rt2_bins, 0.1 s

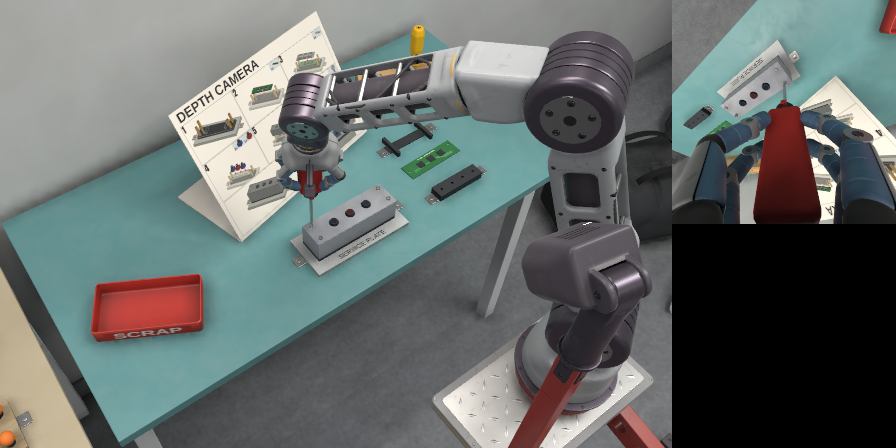R 791 198 230, 28 -18 -94, 56 83 1, 31, tips 19 -22 146, 18 26 146, -18 30 146, -18 -21 146. Camera 92 653 1150, 50 -36 -79, -59 -81 0

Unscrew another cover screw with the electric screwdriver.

0 121 129 129 128 128 128 221 128 128 128 128 128 128 128 128 128 128 128 128
